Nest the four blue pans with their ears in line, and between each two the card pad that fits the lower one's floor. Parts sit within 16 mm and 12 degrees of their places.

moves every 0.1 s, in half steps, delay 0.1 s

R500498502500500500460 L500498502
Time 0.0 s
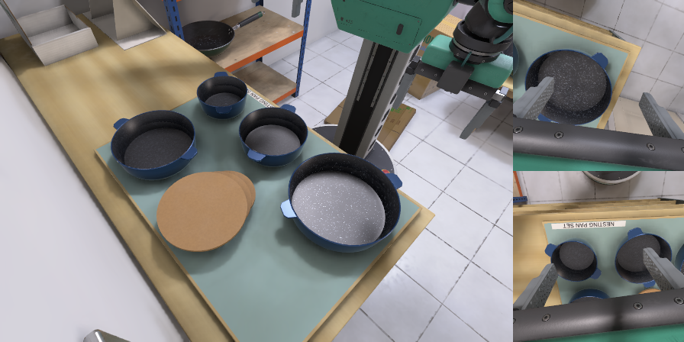C553 R510579431500600501577501436110e448536499 L577591346500600501577501436110e668549331

R491504498500504500460 L489502499501500504500
R476514494498510500460 L473508490505498511500
R455526486498518499460 L452514481511498520500
R437538479498526499470 L432520474515498527500
R424546476496530499500 L420524469517496533500
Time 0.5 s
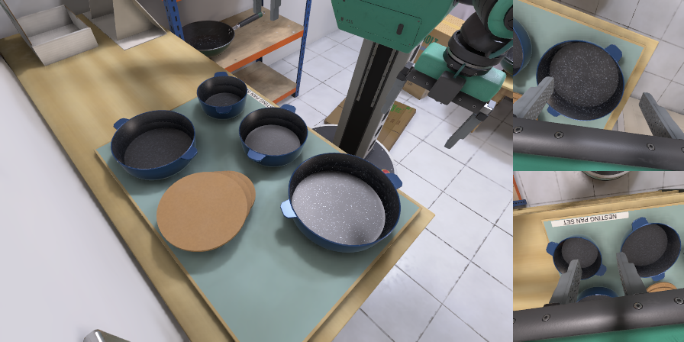C553 R501585428500600500567500426036e447541503 L567594342486599508577516438110e666553330

R421548474494530500500e493532531 L419522467515496535500
R421546474496532499500e494526526 L419522467515496535500
R423544474496532499500 L419520467515496533500
R423546474496532499500 L419520467517496535500e474534494
R421546474494530500500 L421520466517496535500
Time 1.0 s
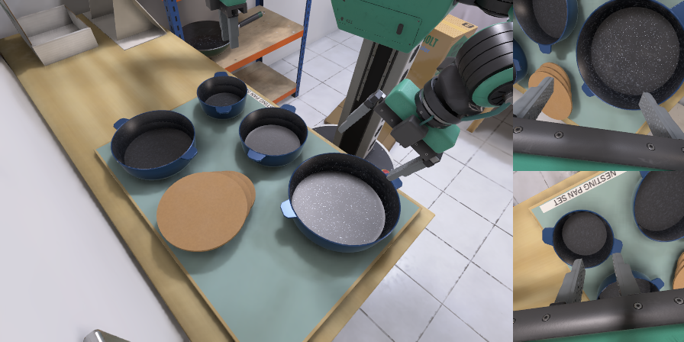C553 R479598420501600496542496410036e445550509 L544601332456587522569549446110e661563329

R421546472494530500500 L421520466515496535500
R423546474496532499500 L421518466515496533500
R423546474496532499500 L421518464517496533500
R423546474496532499500e498516492 L421518464517496535500
R423546472496530501500e499514486 L421518466515496535500
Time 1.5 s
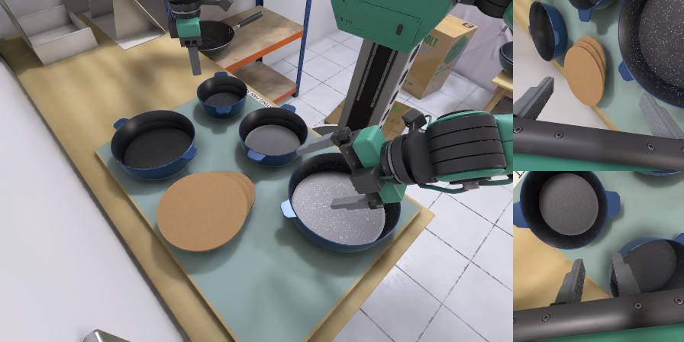C553 R457612412501600492513492401036e445556510 L522606322430565532551575458110e650576328

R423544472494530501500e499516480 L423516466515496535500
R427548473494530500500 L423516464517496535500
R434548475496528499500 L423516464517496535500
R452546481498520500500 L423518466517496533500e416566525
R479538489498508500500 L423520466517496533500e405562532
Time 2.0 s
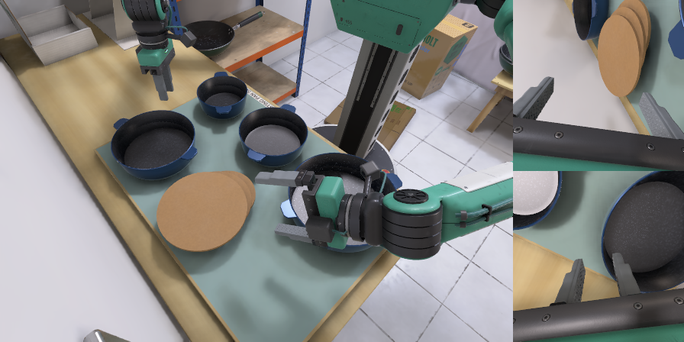C553 R438626405499599489488489401036e444561505 L500612311414534537525593472110e632595332

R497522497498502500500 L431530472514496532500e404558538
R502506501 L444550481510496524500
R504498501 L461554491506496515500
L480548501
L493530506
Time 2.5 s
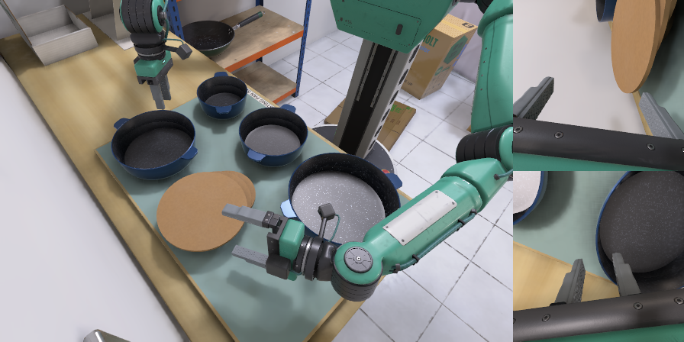C553 R437629405499599488487488402036e444563504 L487625307408515537508598481110e613607341

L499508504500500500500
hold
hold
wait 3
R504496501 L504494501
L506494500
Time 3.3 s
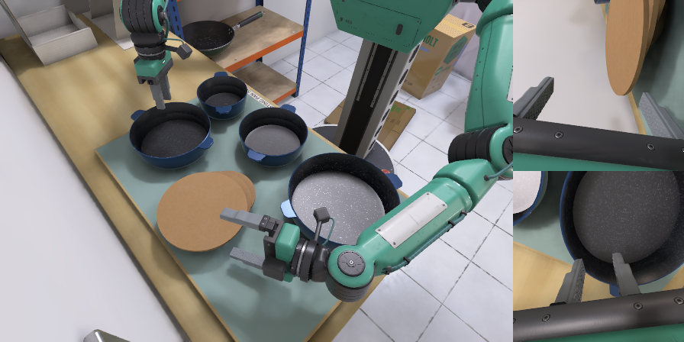C553 R437629405499599488487488402036e444563504 L486626307408515537508598481110e612607342

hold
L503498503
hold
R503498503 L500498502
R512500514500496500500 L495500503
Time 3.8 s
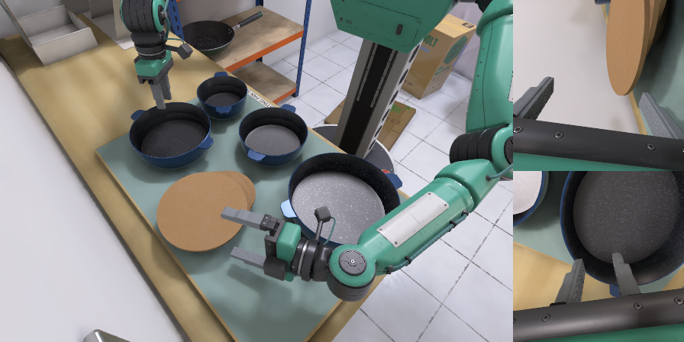C553 R437629405499599488487488402036e444563504 L487626307408515537508598481110e612607342

R523506527500492500500 L485500508
R532516537500490500500 L476502512
R534528539500488500500 L470502514
R524542521500492500500 L470502514
R509548502 L476502510498498499500
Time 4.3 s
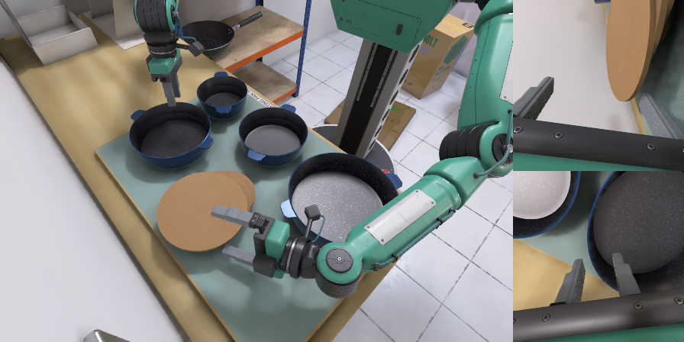C553 R444634413500599488495488401036e445565512 L481627309408515537508598481110e605607344

R503540495 L484502508
R501522498 L493502504500500500500
R502508500 L499498504
hold
L504498501
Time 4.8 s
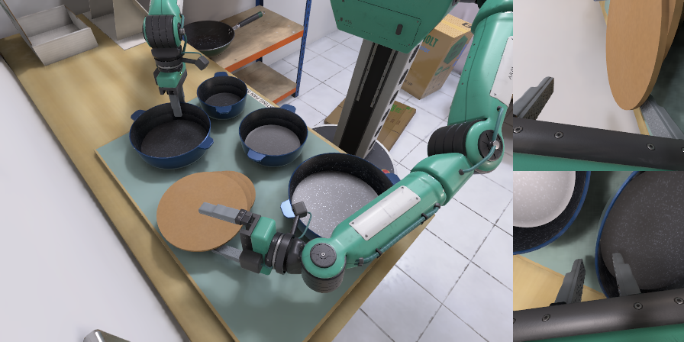C553 R444642412500599488495488401036e445568510 L477628311408516536509598480110e602606345

R502498501500500500464 L504498501500500500460
L502498501500500500460
L502498501500500500460
L502496501500500500460
L504496501500500500460
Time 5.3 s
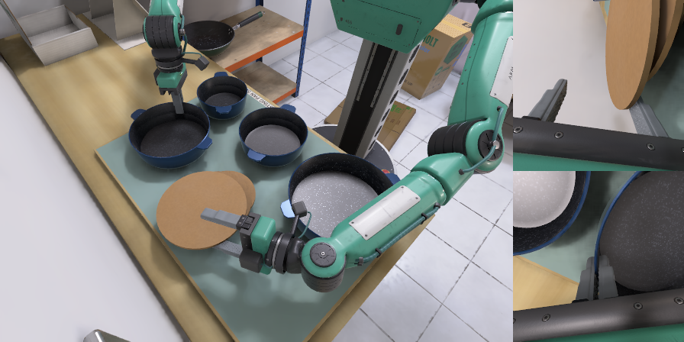C553 R444642412500599488496488401003e445568510 L477628311408516536509598480069e602606345

L504498501500500500460
L502498501500500500462
hold
hold
hold
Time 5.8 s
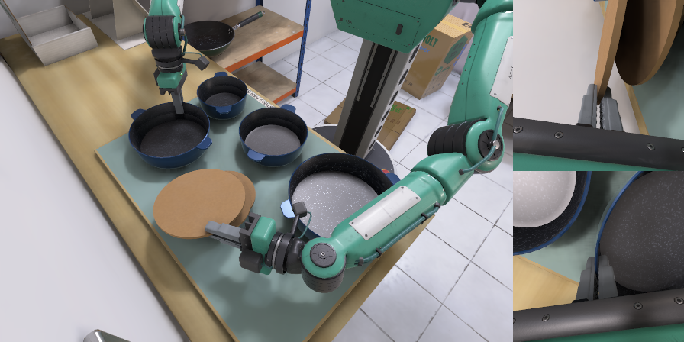C553 R444642412500599488496488401003e445568510 L477628310408516536509598480005e602606345

R502496501 L503494503
R502492501 L505484503
R502484501 L509470502e508486490
R502470500 L524450504498500500500e533484477
R503456497 L543436508496498499500e563486470
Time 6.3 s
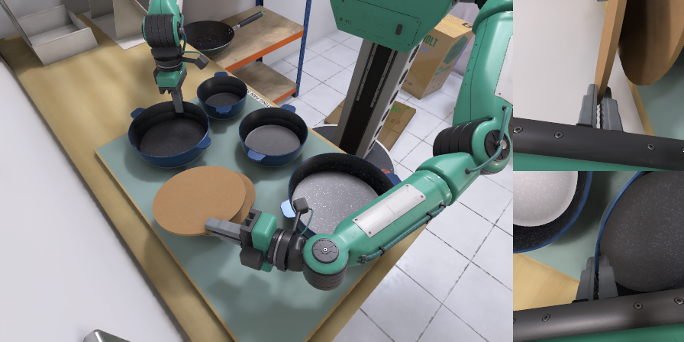C553 R444640412500599490495490401003e445567510 L478622311408516536509597480005e607604342

R506440499494500501500 L571448511493498498500e591492469
R506430499 L593466516491498496500e608494471
R512432491494494501500 L603478517489498497500e614494478
R524440480496486501500 L604484519489498497500e612488484
R534460473496482501500 L601484518491498496500
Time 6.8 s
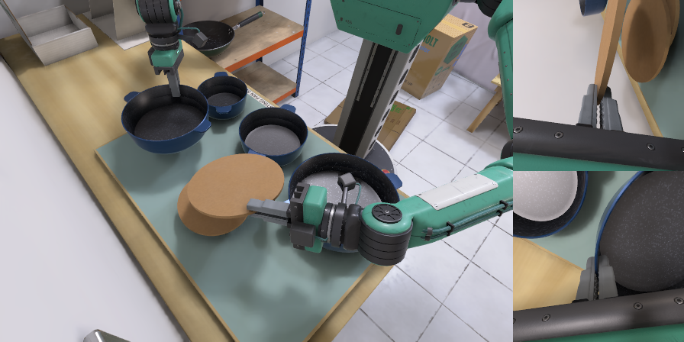C553 R447624410500599489501489401003e444561509 L502613315408523531514595471005e639601334

R540478469496480501500 L601484518490498494500
R544490468496476499500e501496463 L601484518490498494500
R543492467496476499500e502498458 L601484518489498497500
R541494467494478501500e502502460 L601484518489498497500
R542496469494480501500e504502458 L601484518490498494500
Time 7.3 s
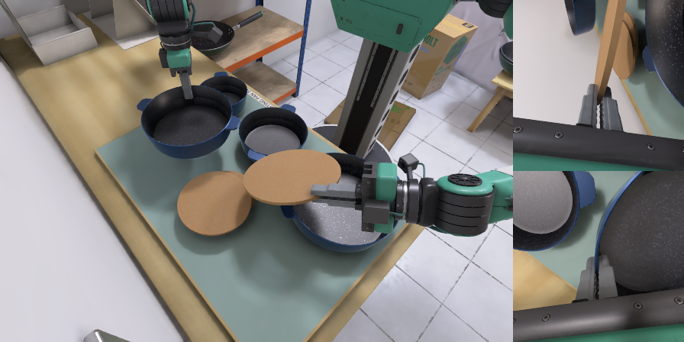C553 R458622401503599489522488403003e445560500 L530609320408530526519591463005e669593336

R536494472496480499500 L599480518490498494500
R532496478496482499500 L593484518491498496500
R523496484496488499500 L573488513491500498500
R515494492496494499500 L546492509495500497500
R505494497 L522494505498500499500
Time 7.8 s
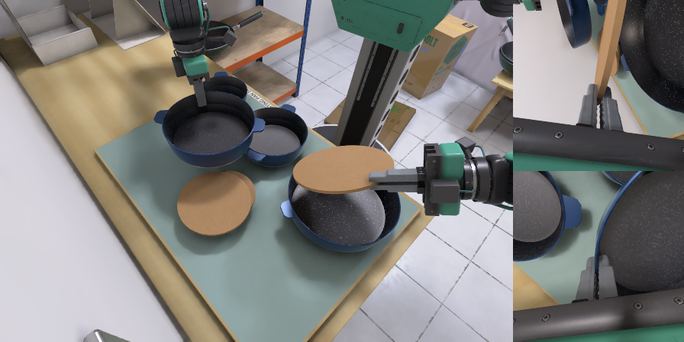C553 R465622395504599489535488407003e445560493 L552605323409535521523587456005e690584342

hold
R500496502
hold
R500494502497498497500
R500494502
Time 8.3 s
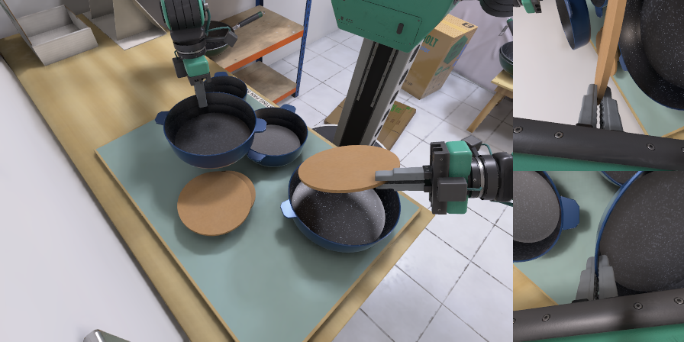C553 R465622395505599489536488408003e445560493 L552605323409536521523587456005e690584343

R502496501496500499500
L499498504
R500494502
hold
L500498502
hold
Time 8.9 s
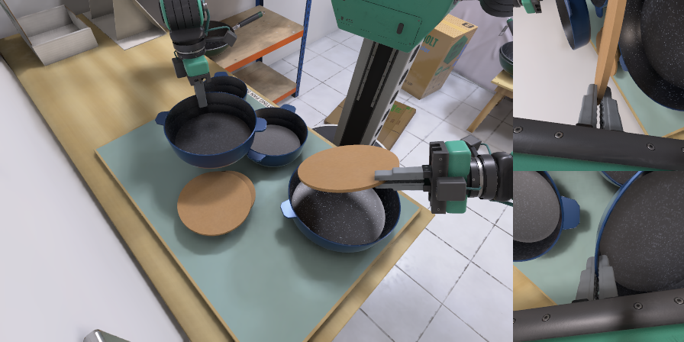C553 R465622395505599489536488408003e445560493 L552605323409536521523587456005e690584343

L500506502500498500500
L503518503499496502500
L503538503499496502500
L502558501
L500564502e492528502
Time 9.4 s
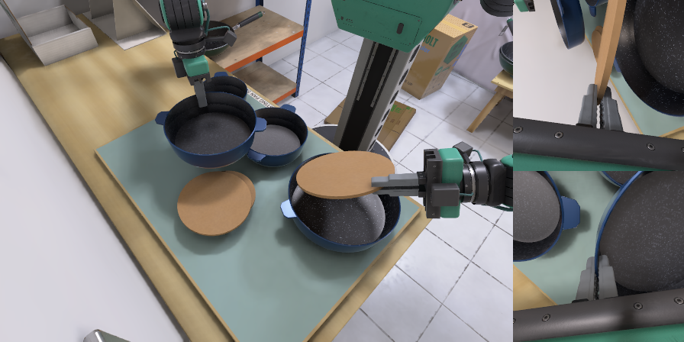C553 R465622395505599488536488408003e445560493 L553614323408535519524586456005e691587344

L500556502e492522500
L501540504
L500524502
L500512502500498500540
L500502502500498500540
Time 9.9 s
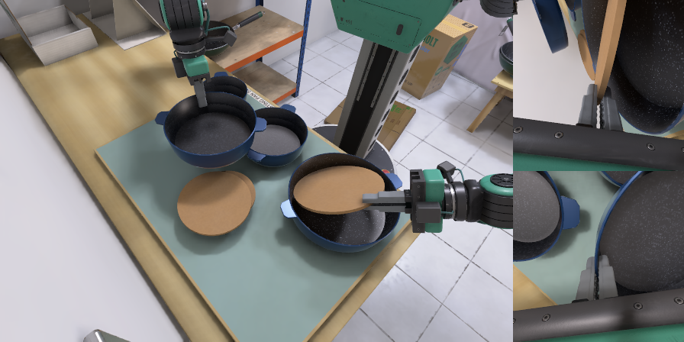C553 R465622395505599488536488408003e445561493 L552625323408535519524587456013e690591344

L501498504498500500540
L501498504498502500533
L500498502500500500500
hold
L501502504497506495500
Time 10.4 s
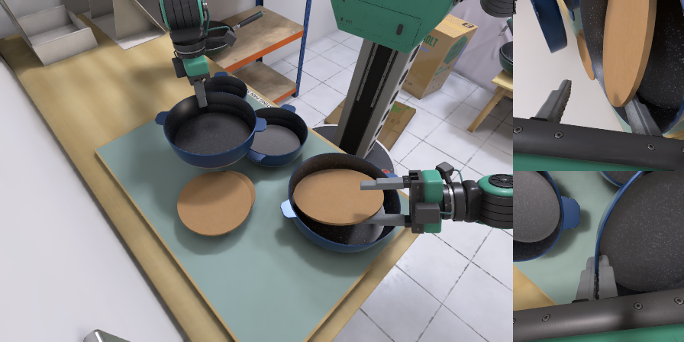C553 R465622395505599489536488408003e445561493 L552625323408535518524586456068e690591344

L501512506490514486500
L499518504486520479500
L499518502488520476500
L500516502487520474500
L502516501487520474500
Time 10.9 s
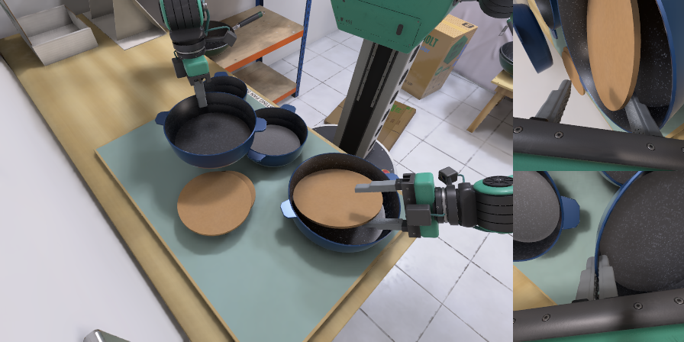C553 R465622395505599489536488408003e445561493 L552630324421554529531576442068e683589340

L502514500487518474500
L502514500487518472500
L502516501487518472500
L502516501489516472500e451486479
L502516501488514470500
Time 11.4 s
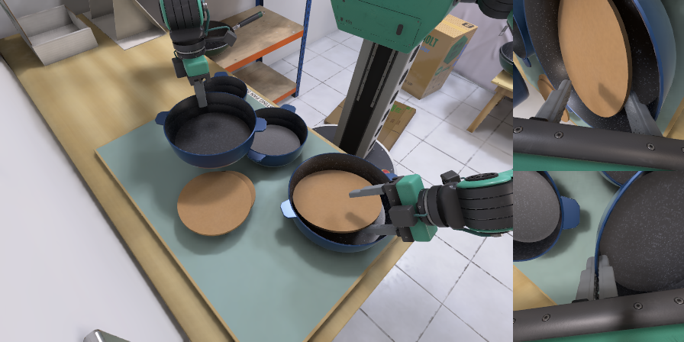C553 R465622395505599489536488408003e445561493 L553635323443575533537560429068e672586335

L500516500488514470500
L500516500490514469500
L502514500490512469500
L502514501490510469500
L502516501490510469500
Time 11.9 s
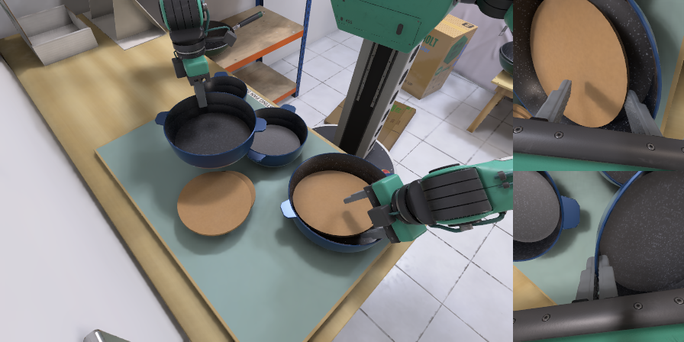C553 R465622395505599489536488408003e445561493 L553639323472591530543540419068e658583331

L502518501489508472500
L500516500484504479500
L502500500487502489500
L505474497495502495500
L508446490e497472495
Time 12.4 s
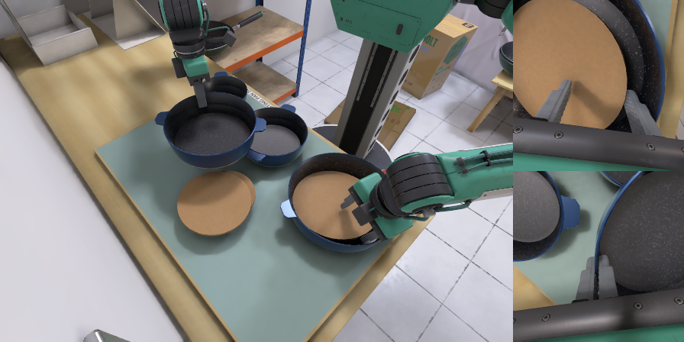C553 R465622395505599489536488408003e445561493 L553640322489597521545524414068e651580329

L506420484500500502500
R511494495 L490416486508496506500
R529494484498496499500 L463434491516494516500
R550496469498490499500e509498452 L440454492522492523500
R571496455496488499500e515494435 L433464494525490525500
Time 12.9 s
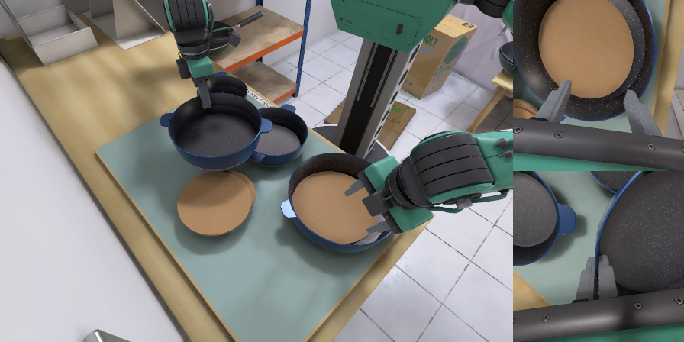C553 R471622391505599489539488409003e446560488 L546622318478592531545538419068e648575328

R586496448496486499500 L434468498525490525540
R590494447496484499500 L435466498525488525540e461514501
R588492447495484497500 L435464496523488525534
R586496450495486497500 L434466498523490525500
R588498447495486497500 L434468498524490523500
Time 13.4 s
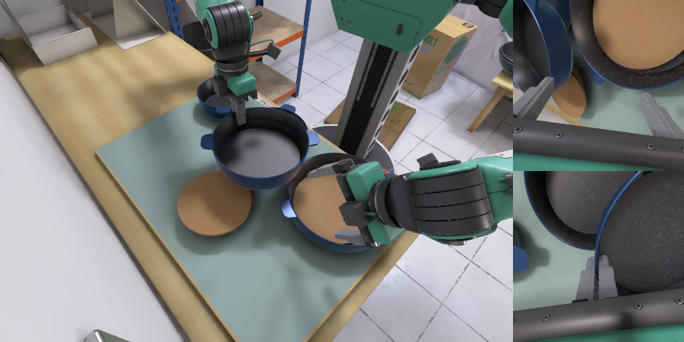C553 R494622376507599490552488415003e453559467 L527613316454575547541565436110e637580328

R587496445496486499500 L435466496524490523500
R586496448496486499500 L446470497520492522500
R588494449495484497500 L463478499512494516500
R588494449497484497500 L480486501506496509500
R584494450497486497500 L492492502
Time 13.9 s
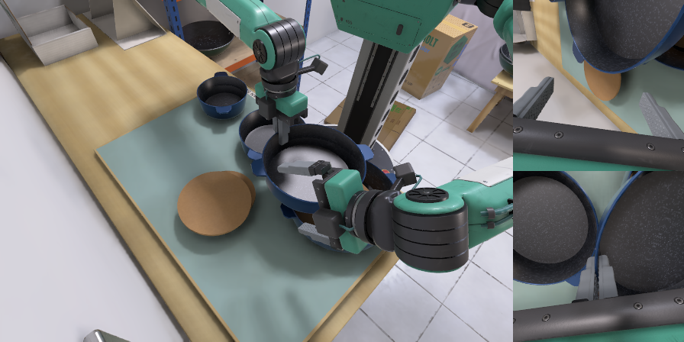C553 R519622361508599491563488424003e466561445 L514607315440558555533580450110e629584330

R572494457495488497500
R550494471495492497500
R527494485495496497500
hold
R500494502
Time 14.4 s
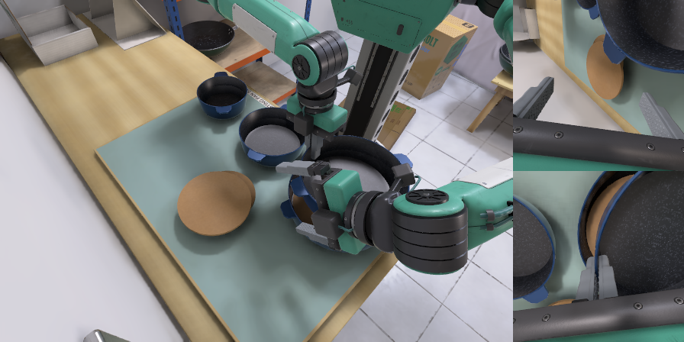C553 R530623353509599491568487428003e474561436 L514607315440558555532580450110e629585330

hold
hold
R501510504500498498500
R501526506501498498500
R501542506
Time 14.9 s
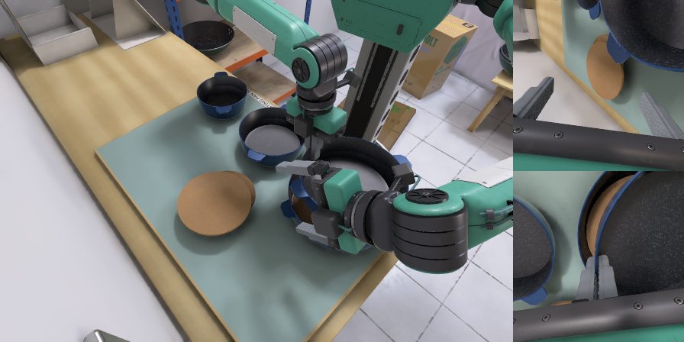C553 R531626353509599492569488428003e474563436 L514607315440558555532580450110e629585330

R501552504
R501550504
R501538504
R500524502
R500516502500500498510
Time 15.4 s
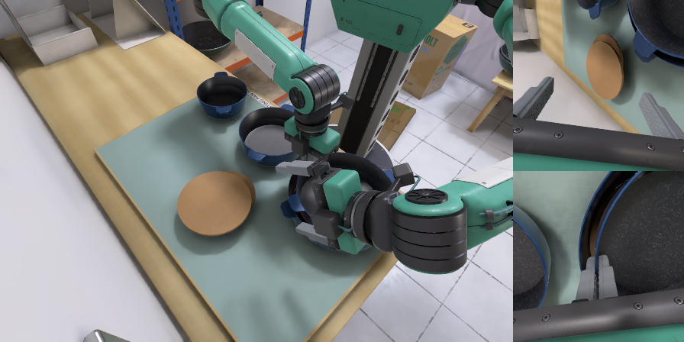C553 R531639354509599493569488428003e475570435 L514607315440558555532580450110e629584330

R500506502500500498507
R501500504
R497482505
R496460507500500500500 L497498503500500502500
R494438510 L486502503505498505500
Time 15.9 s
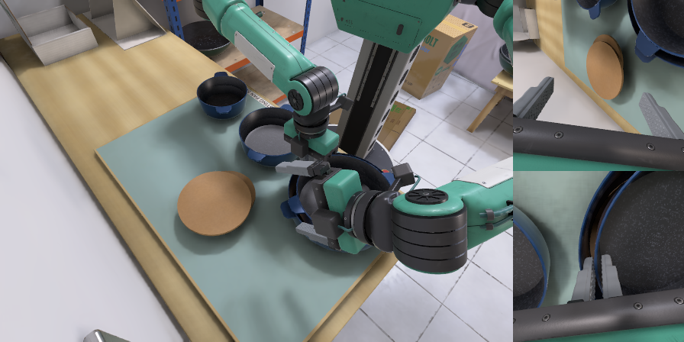C553 R530636354510599493569488428010e474569436 L514607315439558555532581450110e628585330

R487430514500498500500 L473506500511494510500
R461446534500488500500 L454514499516492516500
R437470555500476500500 L439522497522492521500
R425486564500472500500e445492567 L432526499524490523500
R424494566500470500526e448494571 L435532498522490523500
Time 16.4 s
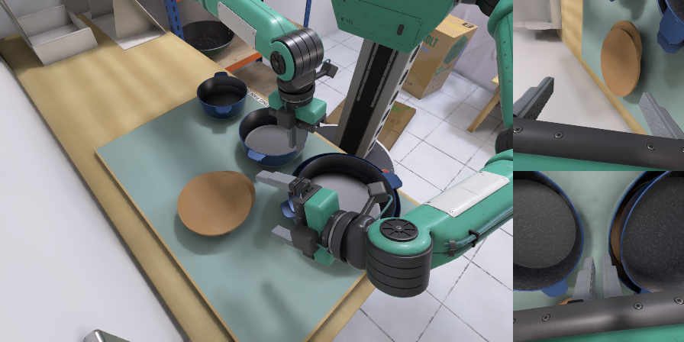C553 R518624364511599494579488439010e464562447 L501612314428537558521592467110e617594335

R426496566500470500500 L447546501517492520500
R426496566500470500500 L458556506512494514500
R424498566500470500500 L475554508506496507500
R426498566500470500500 L490538509
R429502563500470500500 L497520505e484498508
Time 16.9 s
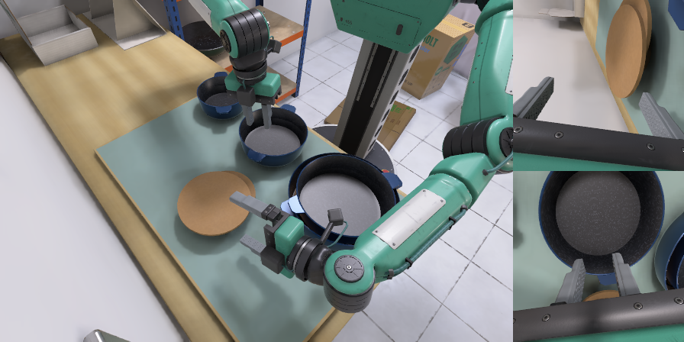C553 R497624382513599497593487465036e452563469 L491626314422523558512597477110e605602342

R436510557500472500500 L501504504
R462520536500484500500
R487526516500494500500
R500518502
hold
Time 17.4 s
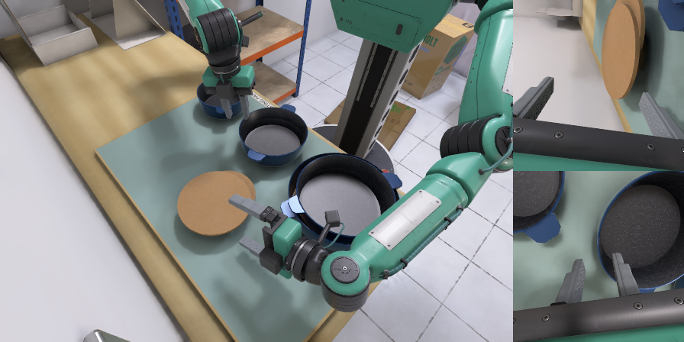C553 R488629390514599498597486478036e448566479 L491627314422523558512597477110e605602342

hold
hold
hold
R506516500500500502500 L490500511
R508534500 L480504519
R508546500e505514486 L471506526
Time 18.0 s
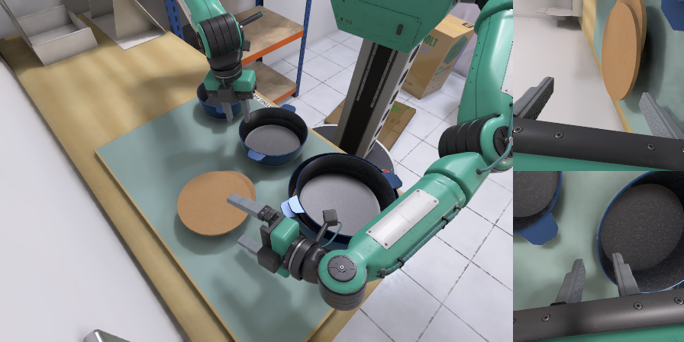C553 R489633390513599499597487478036e449567478 L488627316422523558512597477110e603602343

R508550500e504518491 L471508526
R508538500 L477504522
R504524501 L487502514
R502508501 L496500507
R502502501
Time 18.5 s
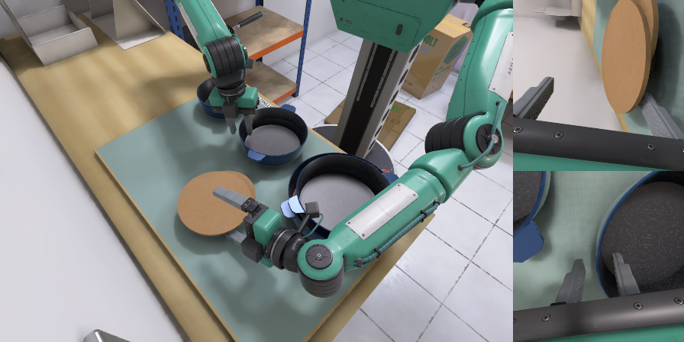C553 R490642390513599499597487478036e449571477 L482629320422524558512597477110e599603345

hold
R502498501500500500464 L503496503500500500460
L503496503500500500460
L502498501500500500460
hold
hold
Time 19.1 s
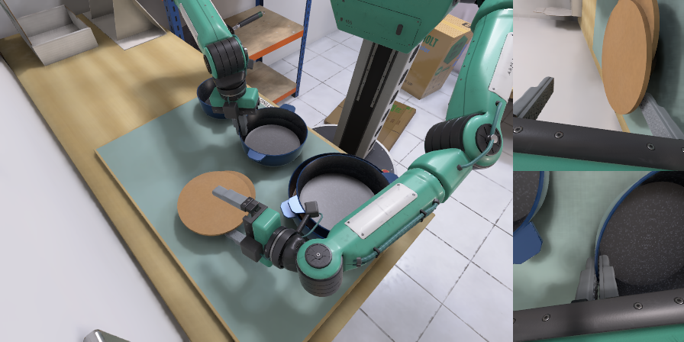C553 R490642390513599499597487478004e450571476 L482629320422524558512597477109e598603345

L503496503500500500460
L503496503500500500460
L503498503500500500460
L503498503500500500461
hold
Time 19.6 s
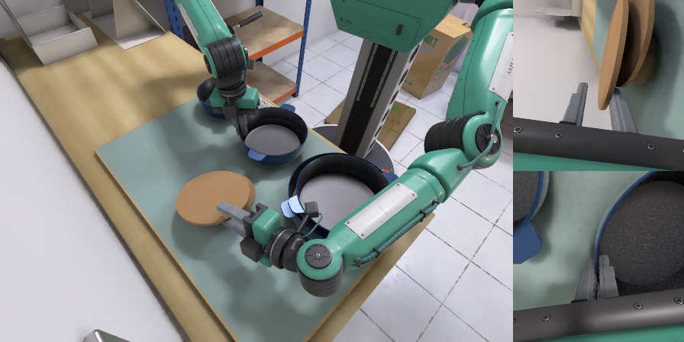C553 R490642390513599499597487477004e450571476 L482629320422524558512597477009e599603345

hold
hold
L502494501
R500498502 L502484501
L503470503
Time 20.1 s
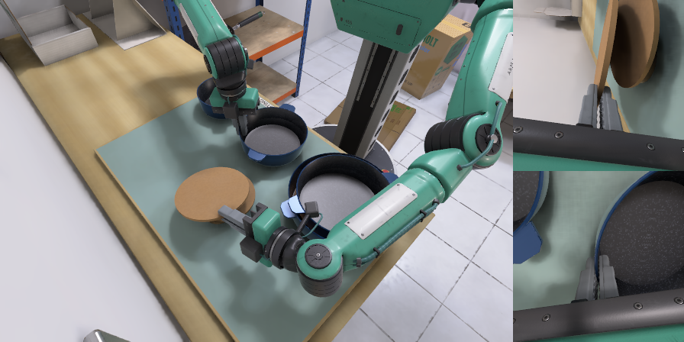C553 R490642390513599499597487478004e450571476 L482628320422524558512597477005e599602345

L509448504
L519430503498498500500e537480474
L547434505493498498500e572486467
L577450510491498496500e598494465
L596468511490498494500
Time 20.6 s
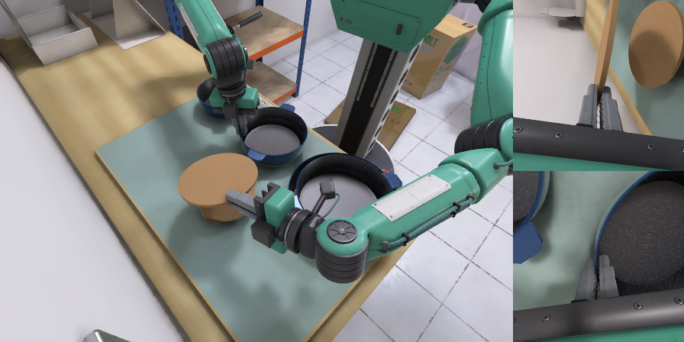C553 R490642390513599499597488478004e450571476 L492613321421528555515595473005e617599337

L600480512490498494500
L600484512490498494500
R502496501 L599486510490498494500
R502484501 L599484510488498495500
R502466501 L600486512488498493500e598472498
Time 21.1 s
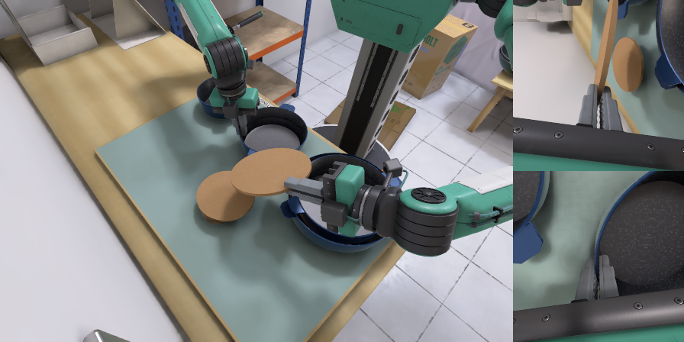C553 R490641390512599499597488478004e450570476 L519609324422538550521591464005e648597333

R502434501 L600486512490498492500e598468502
R502410500500502498500 L599484510490498494500e593470510
R512408497500510498500 L598484511488498495500
R521422493500518498500 L591484510488498495500
R521456493500518498500 L568490508493498496500
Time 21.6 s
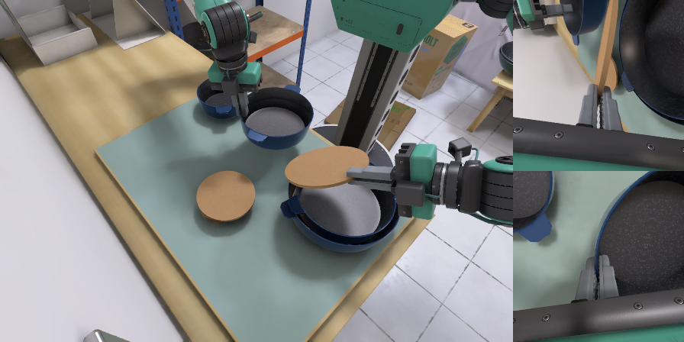C553 R492621389511599498595489471004e449561476 L546605327423547542528585456005e675588336

R517484494500514498500 L543494506497498497500
R509496496500508498500 L520496505497500497500
hold
R501496504497500497500
R501496504
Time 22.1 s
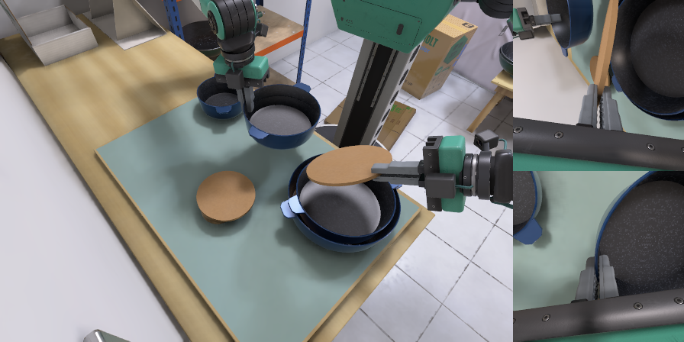C553 R494619388511599497593488464004e450560474 L552604327424550541530584454005e681585338

hold
hold
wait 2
R499498504
hold
hold
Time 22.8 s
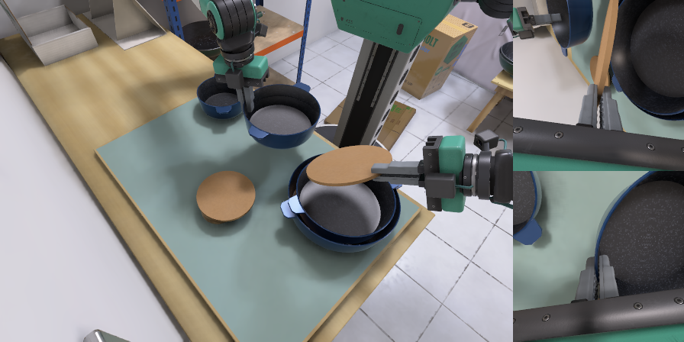C553 R494620388511599497593488464004e450560475 L552604327424550541530584454005e681585338

hold
L500512502500496502500
L498530500499494504500
L500550502
L500564502499498502500
L499562502
